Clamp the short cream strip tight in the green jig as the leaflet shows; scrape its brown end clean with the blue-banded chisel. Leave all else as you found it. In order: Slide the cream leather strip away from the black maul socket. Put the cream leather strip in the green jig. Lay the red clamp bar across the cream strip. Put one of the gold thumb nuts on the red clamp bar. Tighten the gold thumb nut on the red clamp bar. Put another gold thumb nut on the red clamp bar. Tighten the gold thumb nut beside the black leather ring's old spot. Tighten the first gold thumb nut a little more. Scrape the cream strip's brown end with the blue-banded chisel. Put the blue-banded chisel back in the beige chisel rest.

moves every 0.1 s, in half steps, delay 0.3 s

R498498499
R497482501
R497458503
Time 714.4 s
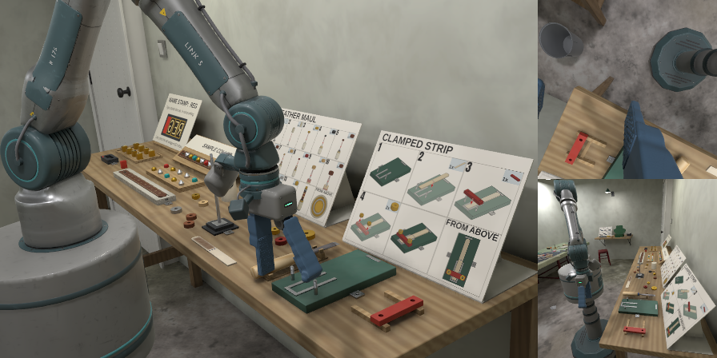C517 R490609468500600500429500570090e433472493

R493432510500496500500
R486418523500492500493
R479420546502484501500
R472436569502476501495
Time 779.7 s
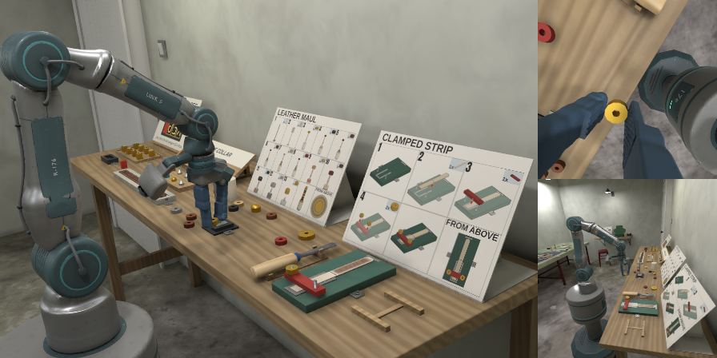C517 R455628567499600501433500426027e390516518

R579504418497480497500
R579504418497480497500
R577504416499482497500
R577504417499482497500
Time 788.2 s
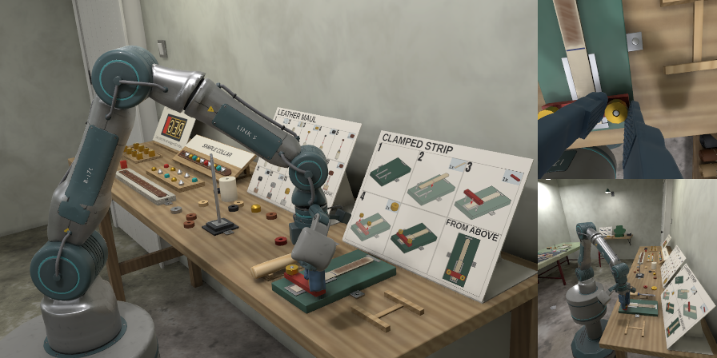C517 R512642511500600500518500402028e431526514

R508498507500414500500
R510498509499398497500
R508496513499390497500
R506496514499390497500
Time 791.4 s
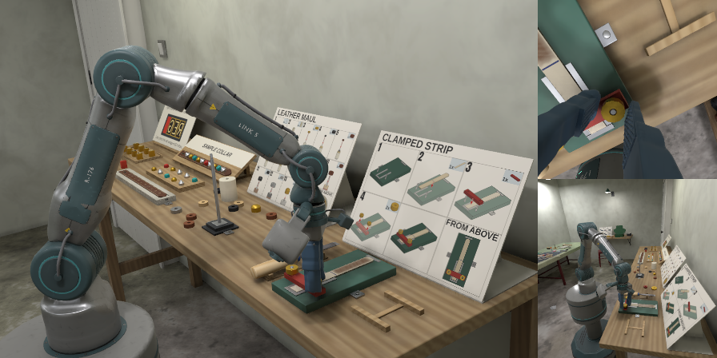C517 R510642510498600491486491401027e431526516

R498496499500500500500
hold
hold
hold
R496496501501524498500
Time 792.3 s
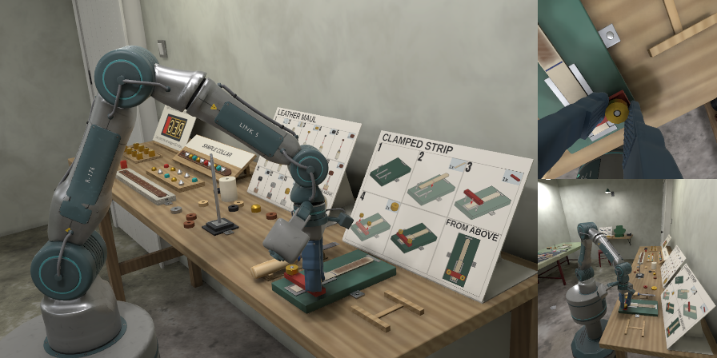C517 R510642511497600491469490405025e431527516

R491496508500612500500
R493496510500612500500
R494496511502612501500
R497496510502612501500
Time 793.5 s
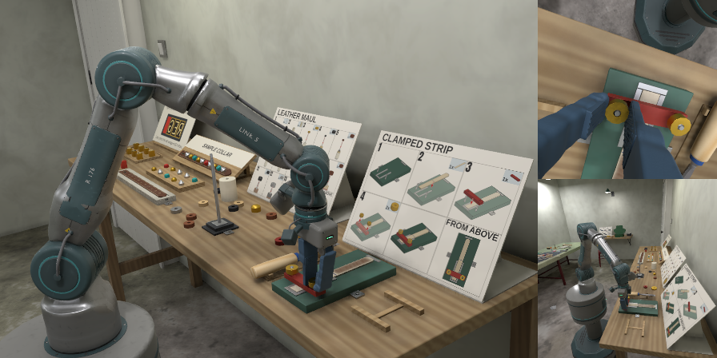C517 R510643517497600509463491593025e431527514

R506496496500614500500
R504496493500612500500
R502496492500612500500
R501496490500612500500
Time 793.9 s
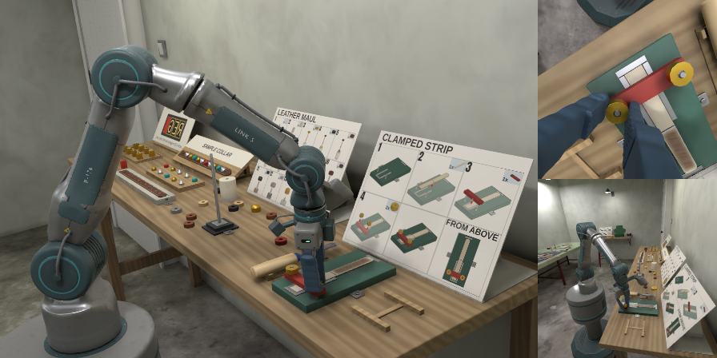C517 R513643517504600508545491589025e430526514

R499496489500612500500
R497496489500612500500
R495496490500612500500
R493496489500614500500
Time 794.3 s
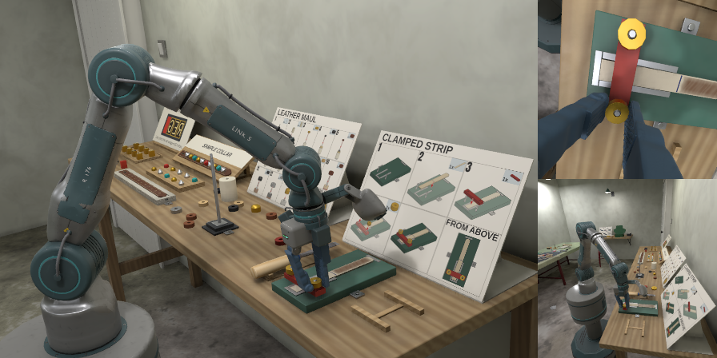C517 R514643515509600502596491527025e429525515

R490496491500614500500
R488496492500612500500
R487496494500608500500
R489496496500588500500
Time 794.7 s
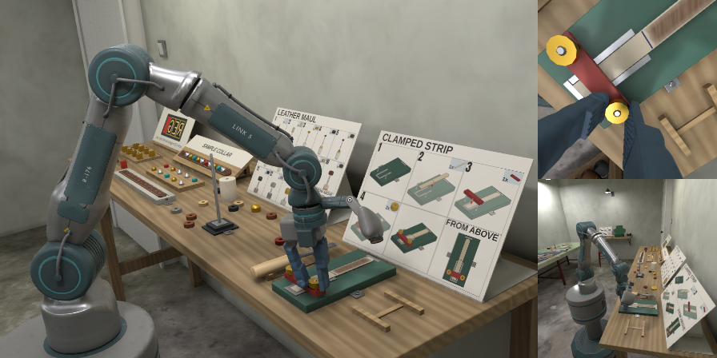C517 R513643512507600494578490438025e429526515

R490496497500564500500
R494496500500536500500
hold
hold
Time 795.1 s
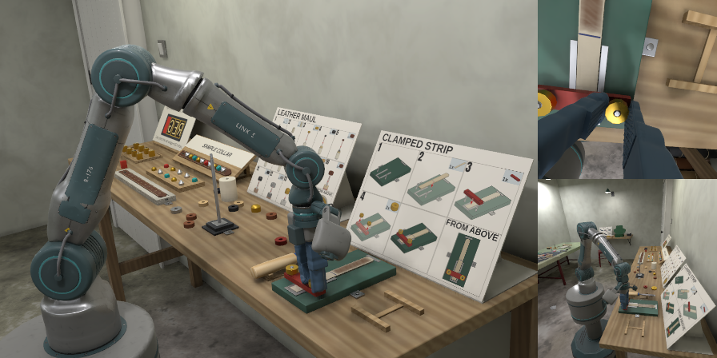C517 R512643511503600491534490406025e430526516

hold
R501496498500492500511
R502496494500482500500
R506496496500462500500
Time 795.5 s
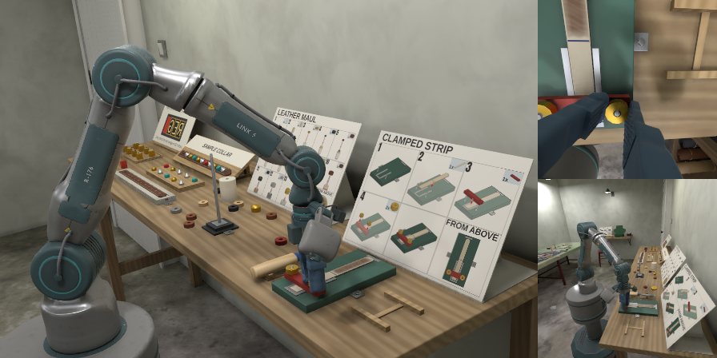C517 R512643511503600491528490405025e430526516

R506498502500440500500
R508498507500416500500
R507496511501400498500
R506496513501392498500
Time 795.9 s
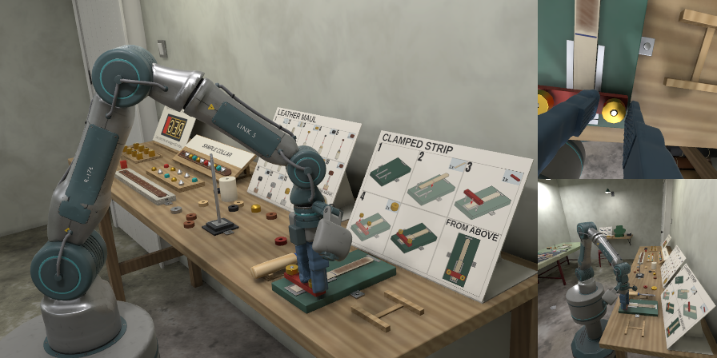C517 R513643511505600492560491421036e430526515

R503496516501392498500
R501496517501392498500
R499496516501392498500
R495496515500392500500
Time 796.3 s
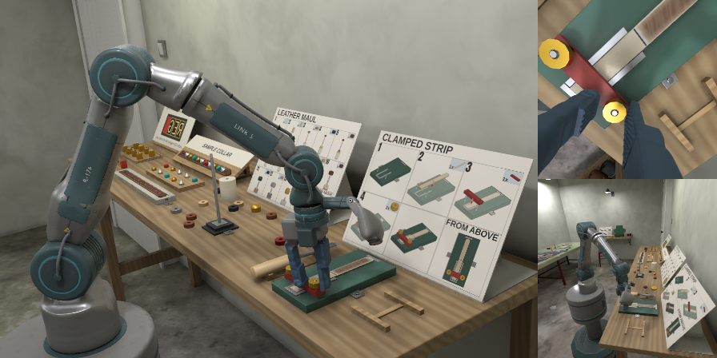C517 R515642514509600499599491488036e429526515

R491498514500392500500
R488498513503392499500
R484496512502392501500
R482496509500392500500
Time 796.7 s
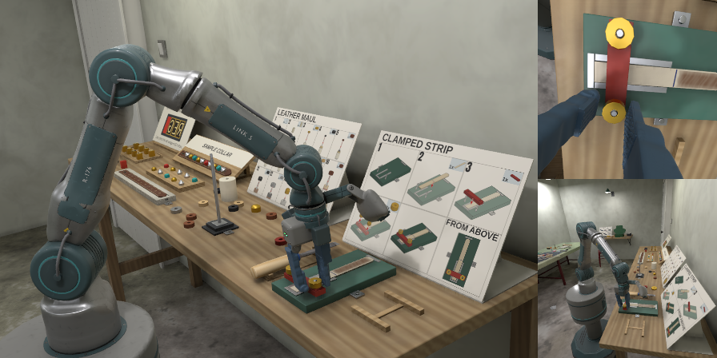C517 R515642517508600505583491555036e429526515

R483498507500392500500
R482498503502392501500
R481498500502392501500
R480498496500392500500
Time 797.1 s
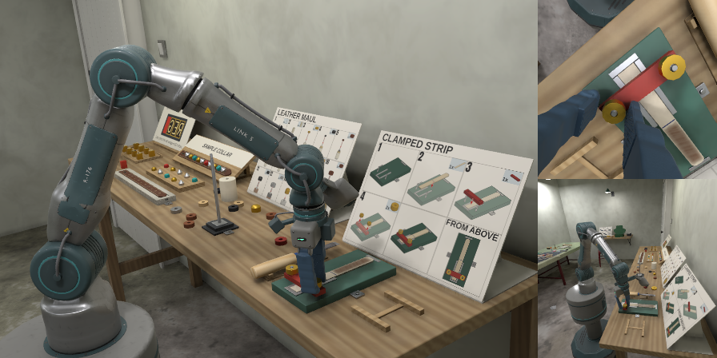C517 R511642519502600509517491598036e430526514

R482498492500392500500
R485496489500392500500
R487496488500392500500
R490496486497392501500
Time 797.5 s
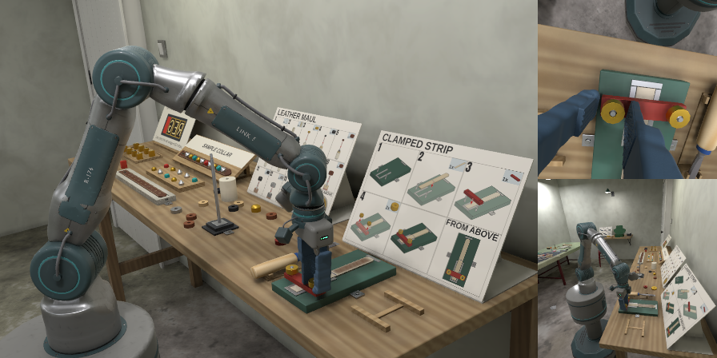C517 R508642518494600508440490580036e431527514

R492498485498394499500
R495498484500394500500
R497498482500392500500
R503498484498392499500
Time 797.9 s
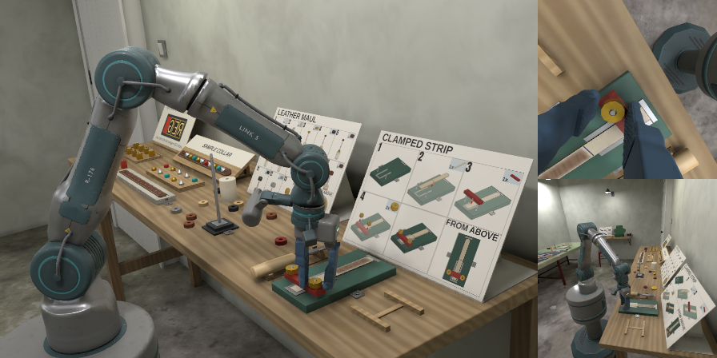C517 R506642515491600501401491512036e432527515

R505496485498392499500
R509496486498392499500
R512496489498396499500
R511498493498408499500
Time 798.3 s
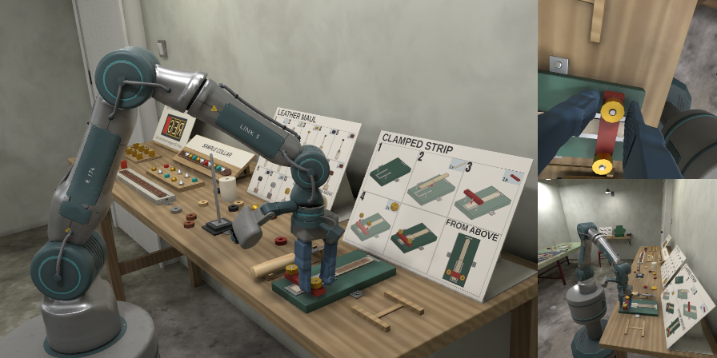C517 R507642511493600493430490429036e431527515

R509498499500428500479
R503496503500458500500
R502496507
hold
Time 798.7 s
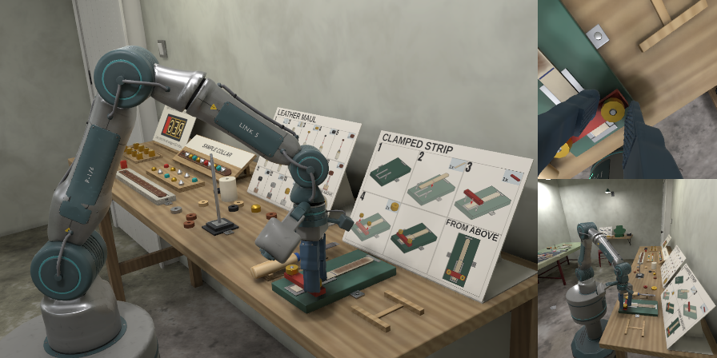C517 R510642510498600491485490402036e431527515

hold
hold
hold
R496496501501524498500
R493496502501550498500
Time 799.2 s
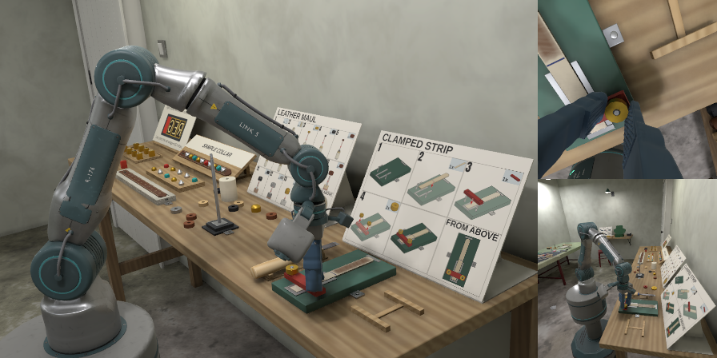C517 R510642511498599490487490401027e431527516

R490496505500580500500
R489496507500600500500
R489496509500610500500
R491496510500612500500
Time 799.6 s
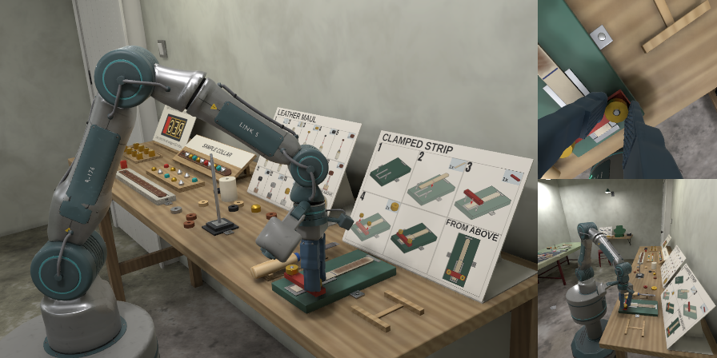C517 R509642511495599491454490412027e431527516

R493496510502612501500
R494496511502612501500
R499496510500612500500
R499496510500614500500
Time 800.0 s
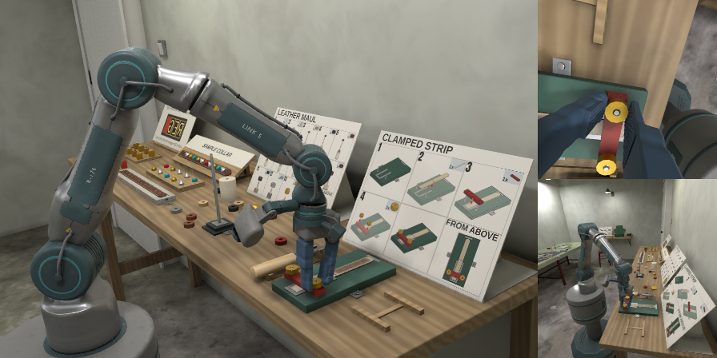C517 R507642514490599498402490484027e432527515

R501496509500614500500
R504496508500612500500
R504496506500612500500
R505496504501612498500
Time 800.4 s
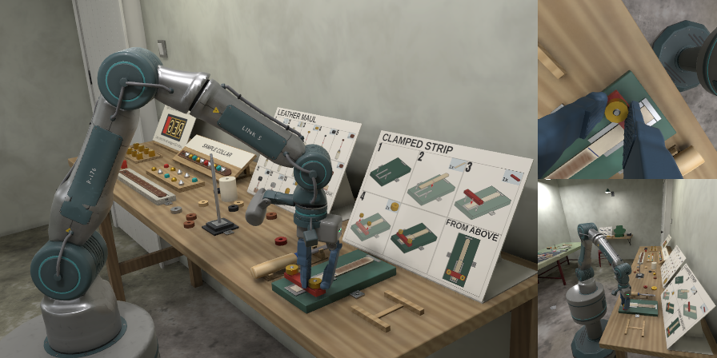C517 R508642517492600506422490562027e432527514

R506496502501614498500
R507496498500614500500
R506496496502612501500
R504496495500612500500
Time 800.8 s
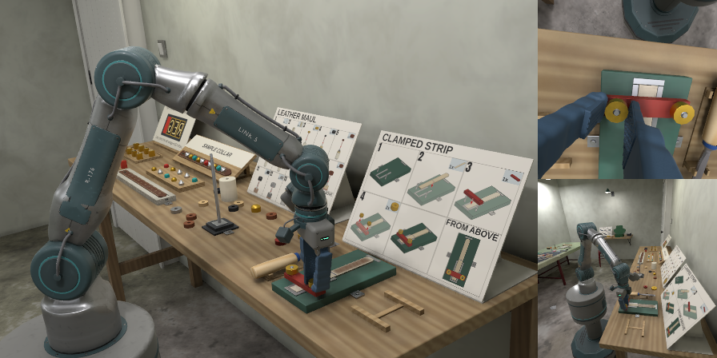C517 R511642518500600510494490599027e431526514

R502496492500614500500
R501496490500614500500
R499496489500612500500
R497496489500612500500
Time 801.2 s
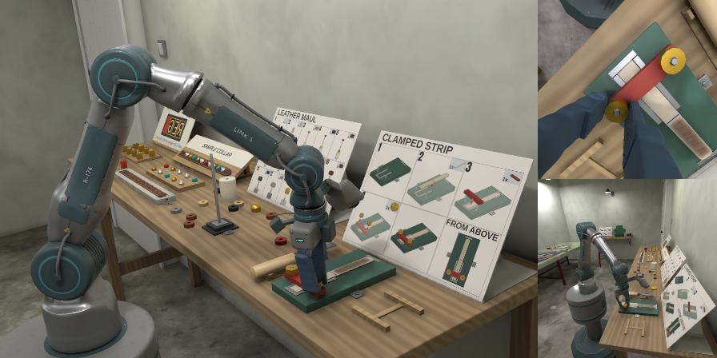C517 R513642517506600507562490578027e429526514

R495498488500612500500
R493498489500612500500
R491498489500612500500
R488496490500614500500
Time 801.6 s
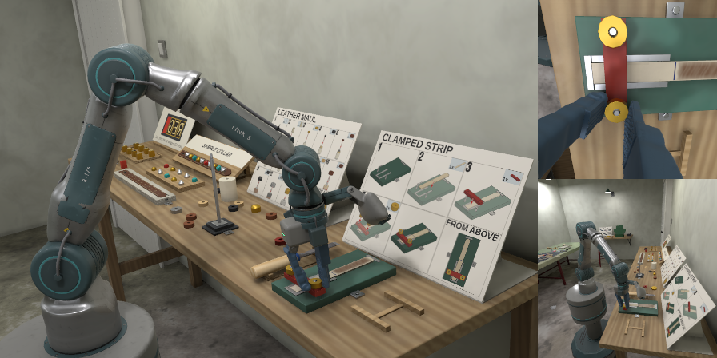C517 R515642514510600500599490506027e428525515

R486496491500614500500
R485498493500608500500
R487498496500588500500
R490498499500566500500
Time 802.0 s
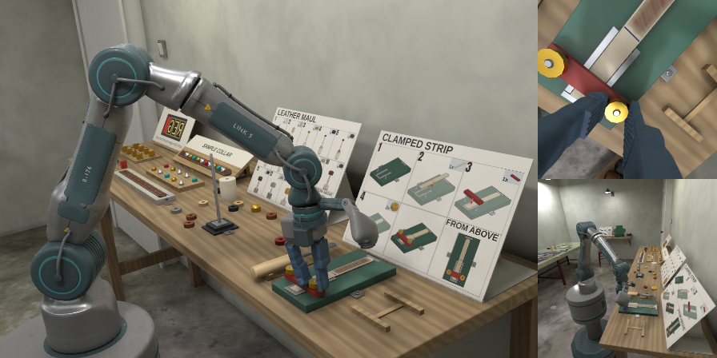C517 R513642511507599492564490424027e429526515

R492498499500536500500
R494498500499512502500
R496498501
R496498501500500500500
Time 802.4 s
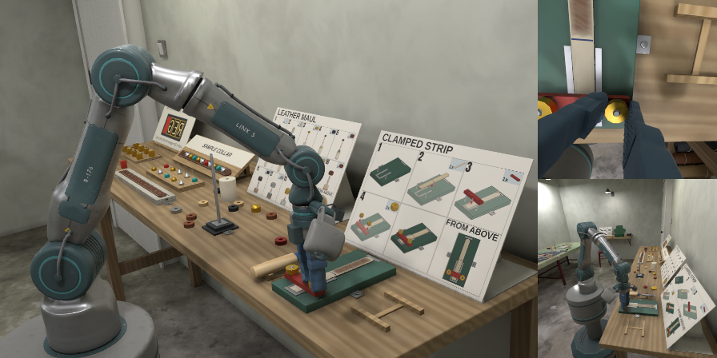C517 R512642511504600491529490405026e430526516

hold
hold
R499498497500494500510
R500498494500482500500
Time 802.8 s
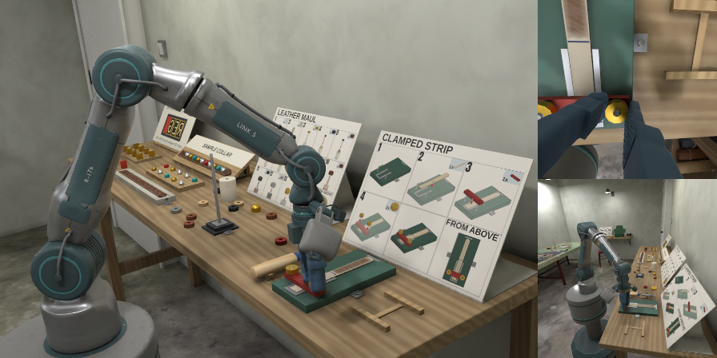C517 R512642511503599490529490405026e430526516

R504498495500460500500
R506496502500438500500
R508496507500416500500
R509496511500402500500
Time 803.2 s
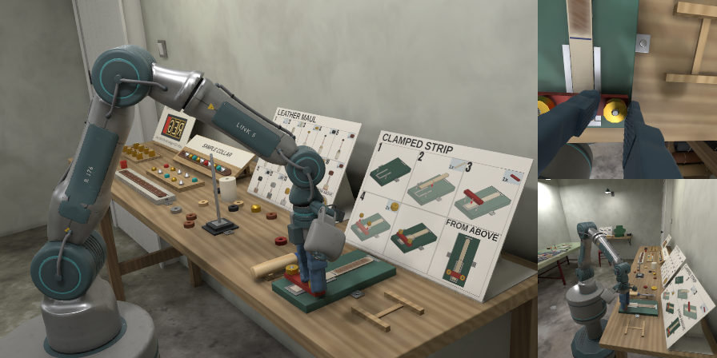C517 R512643510504600491542490410036e430526515

R508498513501396498500
R506498514501392498500
R501496515501392498500
R497496516501394498500
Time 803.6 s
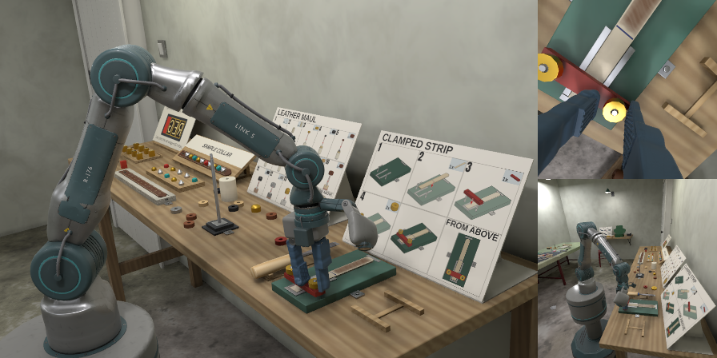C517 R515643513509600497594490467036e429526515

R493496517500394500500
R491496516500392500500
R489498513502392501500
R486498510502394501500
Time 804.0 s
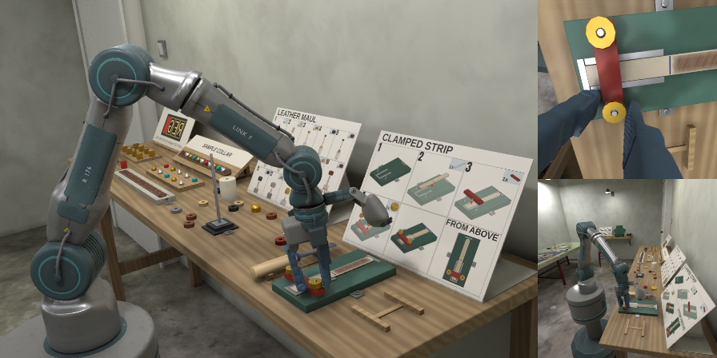C517 R515642516509600504589491545036e429526515

R484498510502394501500
R481496507500392500500
R480496502500392500500
R481498500502394501500
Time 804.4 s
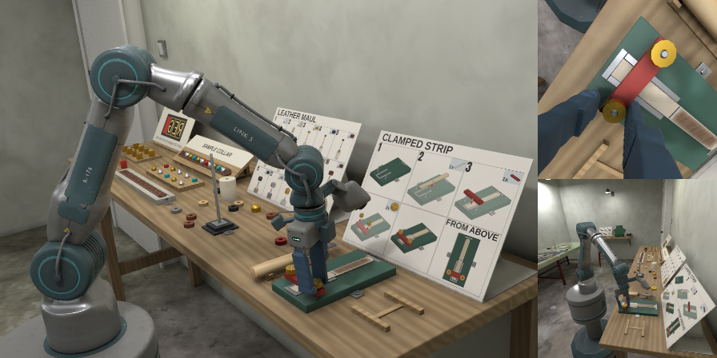C517 R512642518504600509539491592036e430526514

R482498496502394501500
R483498493500392500500
R484498491500392500500
R485498489500394500500
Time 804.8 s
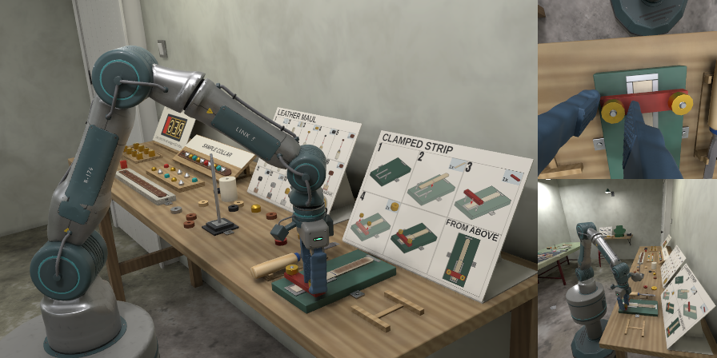C517 R509642518496600509461490591036e431527514

R488496486500394500500
R492496485498396499500
R496498486498408499500
R497498489499428502479
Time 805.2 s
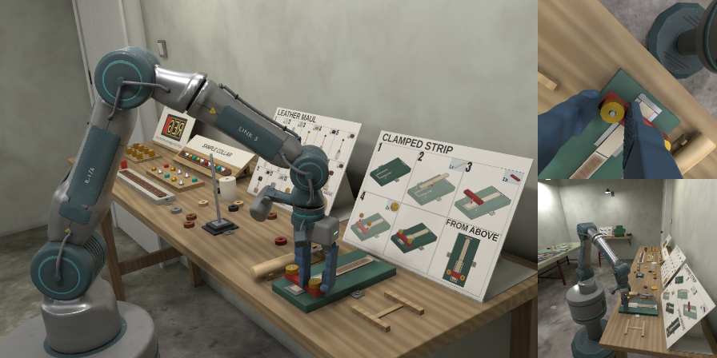C517 R506642516491600504407490535036e431527514

R502496492499460502500
R505496497
R502498501
hold
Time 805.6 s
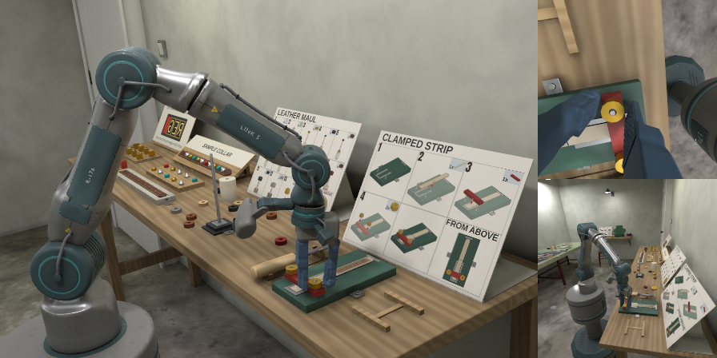C517 R507642513490599499402490483033e432527515

hold
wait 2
R495498503500522500500
R496498505500546500500
R495498509500574500500
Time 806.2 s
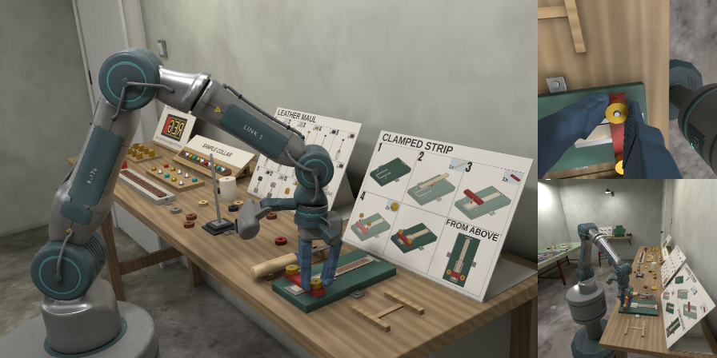C517 R508642513490599498402490482025e433528515

R497498510500590500500
R498498508500574500500
R498498506500552500500
R496498499500488500500
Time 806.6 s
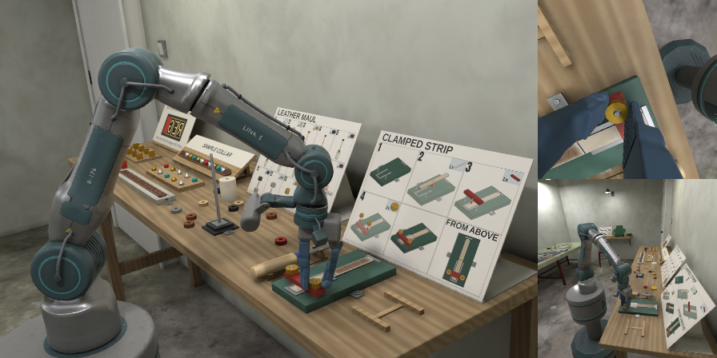C517 R508642515490600503405490529025e433527514

hold
hold
hold
hold
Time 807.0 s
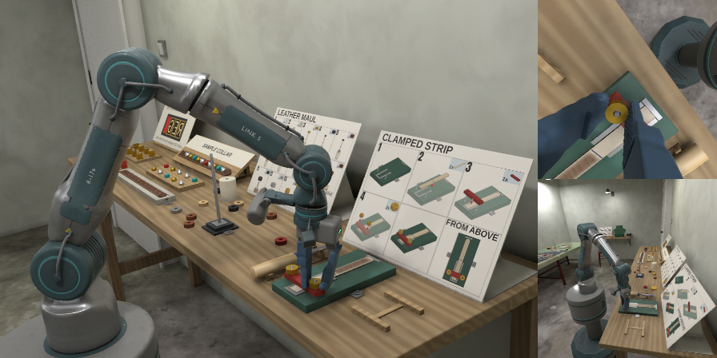C517 R508642515491600503407490535025e433527514

R497496501500512500500
R497496503500526500500
R499496504500544500500
R500496506500558500500
R500496506500566500500
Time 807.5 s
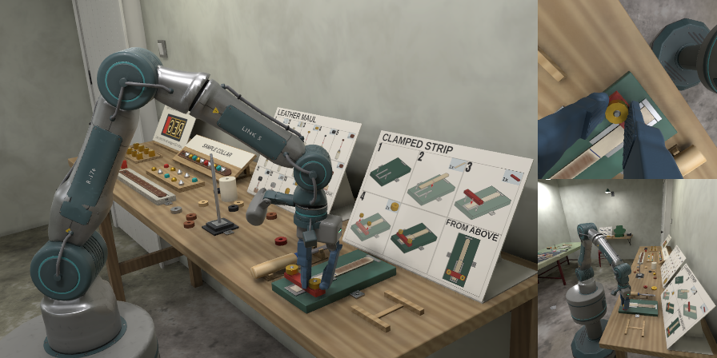C517 R508642516491600504410490542025e432527514

R503496505502566501500
R503496505502564501500
R503498503500566500500
R503498503500566500500
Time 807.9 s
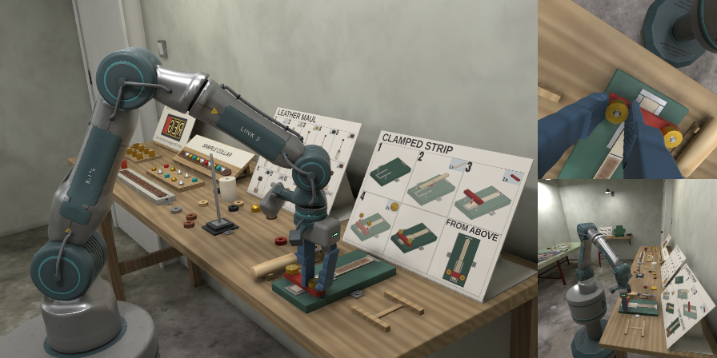C517 R509642517493599507436490576025e432527514

R504498501501566498500
R506498500501564498500
R506498500500562500500
R505498497500550500500
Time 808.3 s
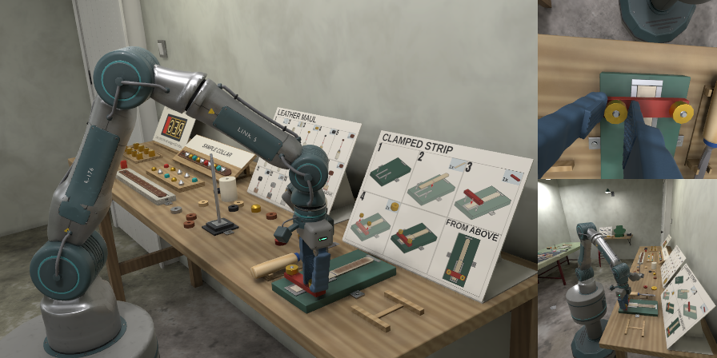C517 R510642518497600509478490597027e431527514

R503498499501536498500
R501498498501518498500
hold
R498498499
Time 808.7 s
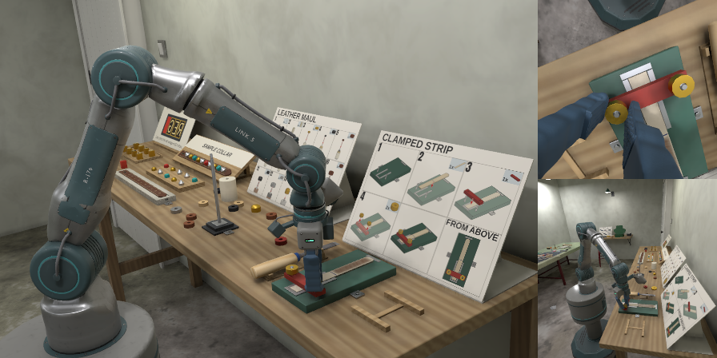C517 R511642518502600510516490598025e430526514

R498498499500502500500
hold
R498498499500502500511
R499498504
R500494506
R497472510500498500500
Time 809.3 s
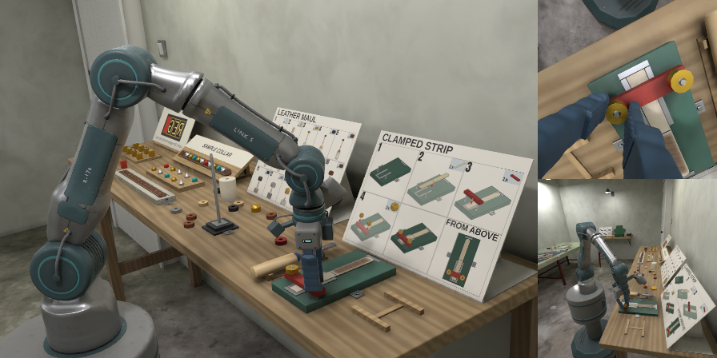C517 R511642518502599510517490598031e430526514

R494450511500488500500
R482452517500458500500
R471468524500426500500
R466486527500410500500
